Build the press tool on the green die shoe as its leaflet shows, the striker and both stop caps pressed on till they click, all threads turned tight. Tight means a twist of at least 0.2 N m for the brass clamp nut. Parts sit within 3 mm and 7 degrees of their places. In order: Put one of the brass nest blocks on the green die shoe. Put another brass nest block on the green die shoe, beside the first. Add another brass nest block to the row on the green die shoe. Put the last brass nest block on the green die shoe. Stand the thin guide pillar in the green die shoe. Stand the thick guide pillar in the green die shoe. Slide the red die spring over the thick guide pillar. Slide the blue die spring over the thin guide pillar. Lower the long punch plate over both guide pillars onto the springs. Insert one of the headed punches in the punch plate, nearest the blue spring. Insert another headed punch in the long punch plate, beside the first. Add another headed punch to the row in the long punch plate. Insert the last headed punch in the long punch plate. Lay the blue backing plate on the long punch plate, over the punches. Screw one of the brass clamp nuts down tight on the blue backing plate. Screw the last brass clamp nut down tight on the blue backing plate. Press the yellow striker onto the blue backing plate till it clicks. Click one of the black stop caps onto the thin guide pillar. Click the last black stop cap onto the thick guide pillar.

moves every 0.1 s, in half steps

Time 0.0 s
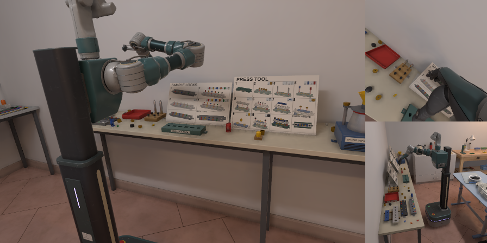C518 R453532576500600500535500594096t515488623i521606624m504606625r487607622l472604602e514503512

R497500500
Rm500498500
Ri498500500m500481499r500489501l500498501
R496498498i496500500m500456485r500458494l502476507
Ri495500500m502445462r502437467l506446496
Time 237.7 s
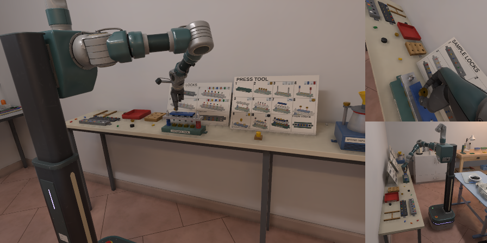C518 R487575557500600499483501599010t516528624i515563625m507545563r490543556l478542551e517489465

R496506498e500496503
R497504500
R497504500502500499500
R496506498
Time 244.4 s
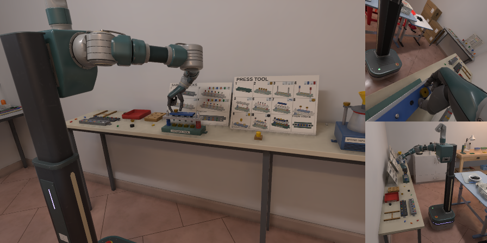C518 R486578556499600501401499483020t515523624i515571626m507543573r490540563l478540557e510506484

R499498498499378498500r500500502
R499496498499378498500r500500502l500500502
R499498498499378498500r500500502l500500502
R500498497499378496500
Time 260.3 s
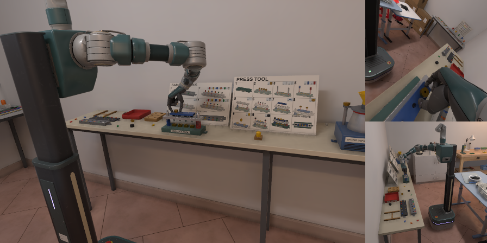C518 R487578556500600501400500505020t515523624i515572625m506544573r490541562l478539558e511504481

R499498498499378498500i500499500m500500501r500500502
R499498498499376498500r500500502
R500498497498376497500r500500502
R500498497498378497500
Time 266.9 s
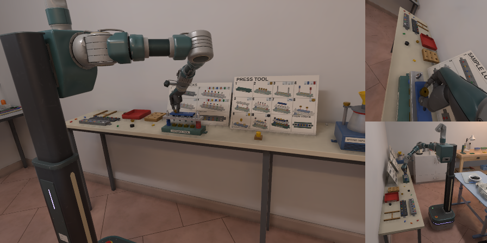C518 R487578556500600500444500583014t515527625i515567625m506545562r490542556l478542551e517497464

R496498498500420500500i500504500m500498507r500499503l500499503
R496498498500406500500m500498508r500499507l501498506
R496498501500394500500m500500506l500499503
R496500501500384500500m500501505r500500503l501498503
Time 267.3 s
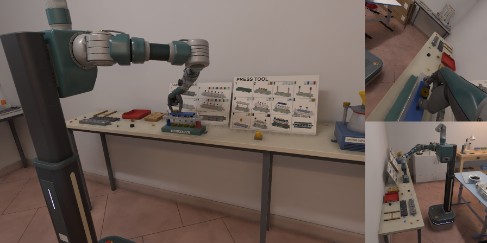C518 R487578556500600500406500534019t515523625i515571625m507543571r490540562l478540556e514503474

R497498500500378500500m500500502r500500502l501499503
R498498497499376498500m500500502r500500502l501499503
R498496497499376498500r500500502
R499498498499376498500r500500502l500500501
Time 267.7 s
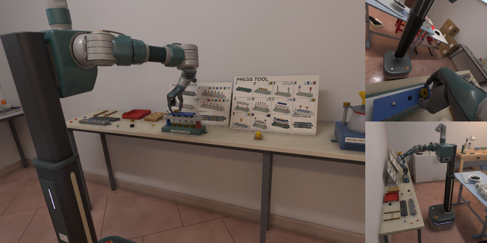C518 R486578556499600501408500462019t515523625i515571625m507543573r490540565l479539558e505505494

R499498498499378498500l500500501
R502498499498378497500
R502498499499376496500
R502498499499376496500
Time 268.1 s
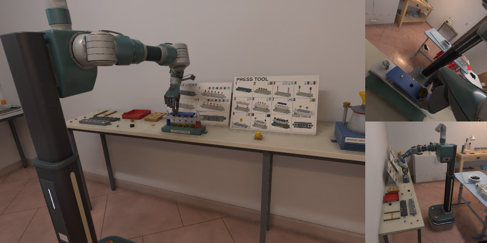C518 R486578556498600500478500403019t515523625i515571625m507543574r490540566l479539559e496504506

R500496500500376497500
R500496500500378497500
R500498500502378499500e511462494
R500500500502378499500
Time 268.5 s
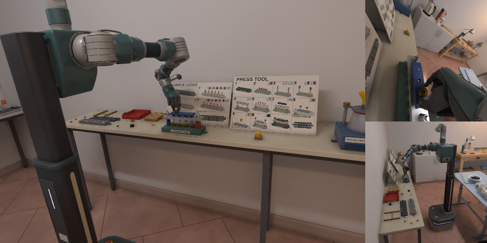C518 R487578556499600500559501419019t515523625i515571625m507543574r490540566l479539559e496497506

R500498500500378500500
R498498501499378498500
R497498500499378498500
R496498498500378500500
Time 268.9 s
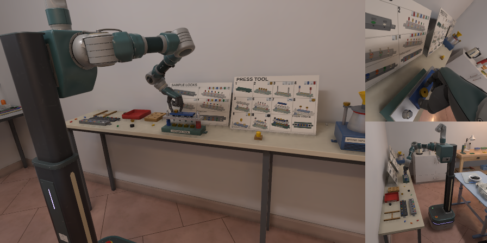C518 R487578556500600499600500492019t515523625i515571625m507543574r490540566l479539559e502489499

R497498500501380502500
R497498500501396502500e544492423
R496498498502440499500
R497500500502480499500
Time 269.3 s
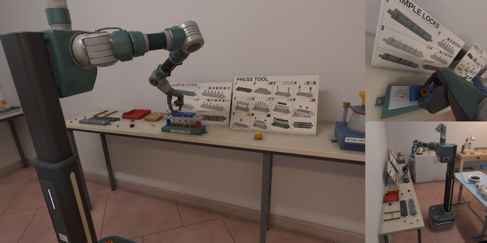C518 R487578555500600500583500556019t515523625i515571625m507543574r490540566l479539559e510486486

hold
hold
R499498498501516502500t500503500i500498500
R499498498500526500500t500506500i500495500
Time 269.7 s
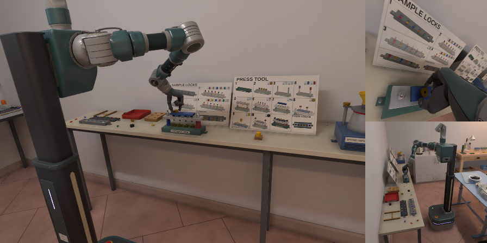C518 R487578556500600500582500557019t515523625i515571625m507543574r490540566l479539559e510487486

R497498500500522500500i500495500
Rt500505500i500494500
R499498498500506500500t500505500i500494500
R499500498500506500500t500500499i500494500
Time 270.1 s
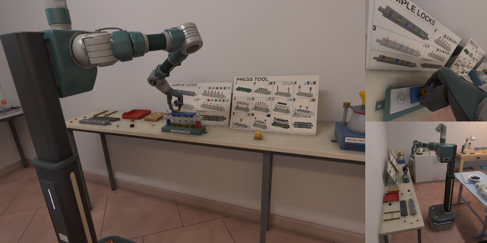C518 R487578556500600500589500546011t515528625i515565626m507543574r490540566l479539559e509487488

R499500498500514500500t500504499i500496499
R499500498500526500500t501510497i502491497m500500498r500500498l500501498
R496500498500546500500t501517495i502487495m500500497r500500497l501500497
R497498500500568500500t502518495i502486495m500500497l501500497
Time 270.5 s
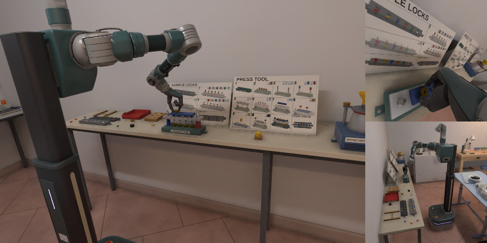C518 R487578556499600500596501529010t515529624i516563625m507543572r490540564l479539558e507489492

R497498500499592498500i502485495m500500497r500500497l501501497
R499498498499610498500m500500497r500500497l501500497
R498498497499620498500m500500497l500500498
R498498497500622500500m500500497r500500497l500500498
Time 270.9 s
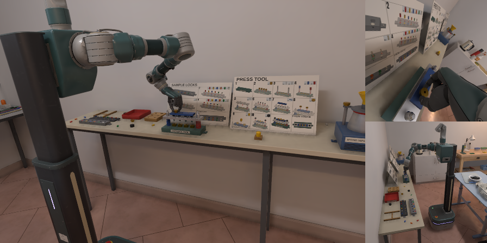C518 R487578556499600500591501459009t514529624i515563625m507543568r490540561l479539554e500495502

R498500497500622500500e464516541
R498498497500622500500m500500497r500501497l500501498
R496498498500622497500
R496500498500622500500
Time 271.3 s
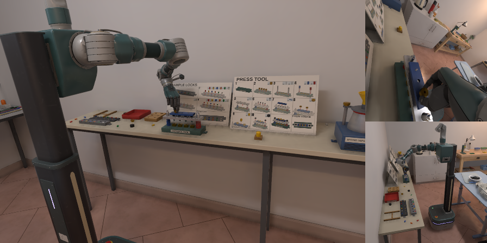C518 R487578556500600500528500404009t515529624i515563625m507543565r490541558l479540552e495500507

R496500498500620500500t503517495m500501498r500501498l500501499
R496500498500620500500
R496500498502622499500
R496500498502622499500m500501499r499501499l500501499
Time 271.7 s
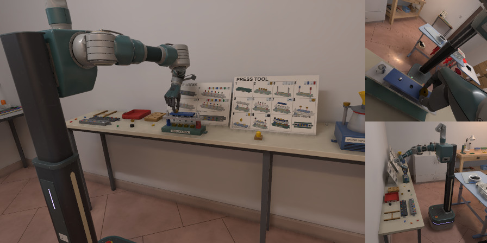C518 R487578556500600500457500410009t516529624i515563625m507544563r490542556l478541551e498505503

R498500497502622499500
R498500497500614500500
R496500498500576500500
R496500498
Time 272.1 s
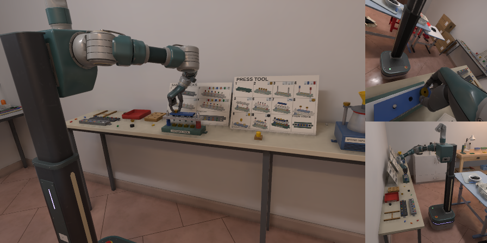C518 R487578556500600499404499473010t514530624i515563625m507545563r490542556l478542550e507507489

hold
hold
Rt501508498i501493498
R496500498502498499500t499500500i500500501
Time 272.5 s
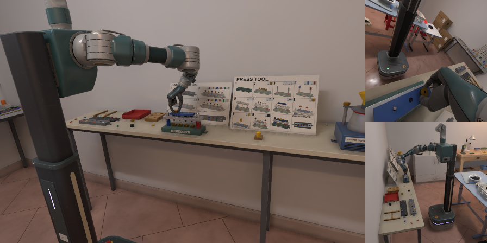C518 R487578556500600500403500475010t515529624i515563625m507545563r490542556l478542550e507507489

R496500498500494500500t500499500i500501500
R497500500500488500500t500499500i500502500
R497500500500474500500t500499499i500502499
R499498498500458500500t500498500i500503500
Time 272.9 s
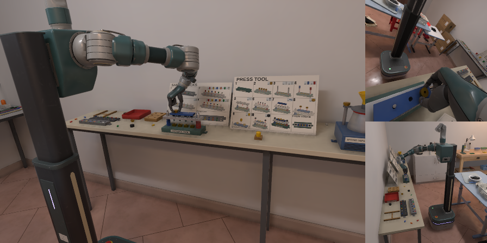C518 R487578556500600500406500466014t514527624i515565625m507545563r490542556l478542550e506507491

R498498497500430500500t500496500i500505500m500499504r500500503l500498503
R498498497500406500500m500498507r500499503l500499503
R499498498500394500500m499499508r500498507l501498506
R499496498499390498500m499500506r500500504l501499503
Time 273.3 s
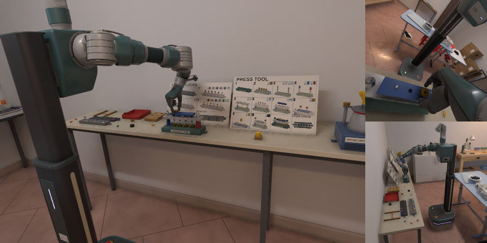C518 R487578556499600501440500420019t514523624i515570625m507543569r490541559l478540554e499507501

R499496498499390498500m500500505r500499503
R497498500499388498500m500500502r500500502l500500502e476464534
R498498501499388498500m500500502l500500503
R500498500499396498500t501500500r500500502l500500502
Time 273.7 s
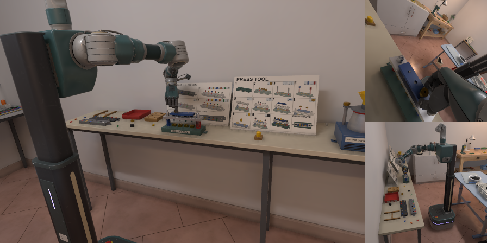C518 R487578556500600500513500401019t514523624i515571625m506543573r490541563l478540557e495500507

R497498500500434500500r500500502l501500502
R499498498500474500500
Rr500500502
hold
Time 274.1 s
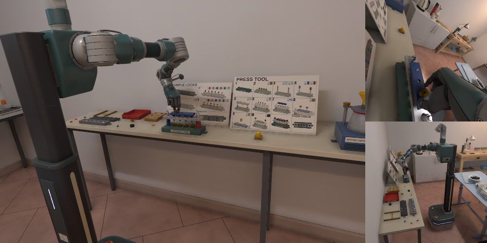C518 R487578556499600500542500409019t515523624i515571625m506543574r490541565l479539559e495498507

hold
R494498499500514500500t500505500i500495500
R494498499500526500500
R496500498500522500500t500505500i500495500
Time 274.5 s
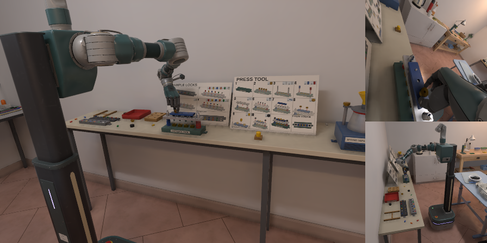C518 R487578556499600500536500407016t515525624i515569626m506543574r490541566l479539559e495499508

Rt500504500i500495500
R496498498t500504500i500495500
Rt499500500i500499500
R497498500500502500500t501512496i502488496m500500499r500500498l500500499
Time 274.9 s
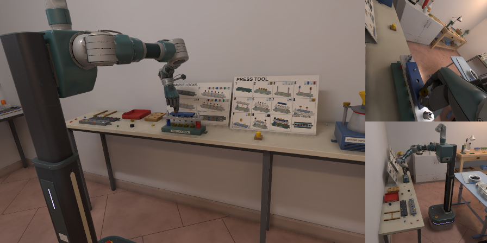C518 R487578556499600500530500404011t515528625i515565626m506543574r490541566l479539559e495499508

R497498500500504500500t502524491i504476490m500500497r500500497l500500497
R497498500500512500500t504533486i506468485
R497498500502522499500i505469485m500500497r500500497
R496498498502536499500i505469485m500500497r500500497l501501498
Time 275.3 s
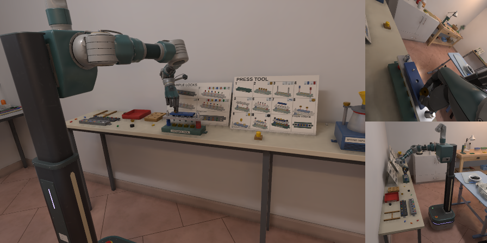C518 R487578556500600500519500402008t514531624i515563625m506544570r490541563l479540557e495500508

R496498498500548500500m500500497l501501498e497508502
R496498498500554500500m500500497r500500497l501501498
R496498498500556500500m500500497l500500498
R495498496500556500500m500500497r500501497l500500498
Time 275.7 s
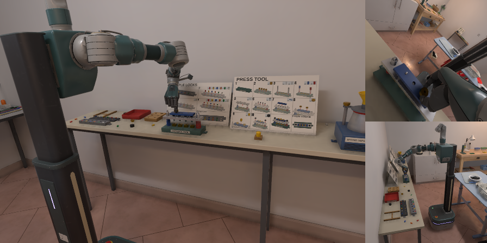C518 R487578556500600500482500402008t514530624i516563625m506544567r490541559l479540554e495502507

R496498498500556500500
R496498498500556500500t507532486m500500497r500501498l500501498
R495498496500556500500
R496498498502556499500
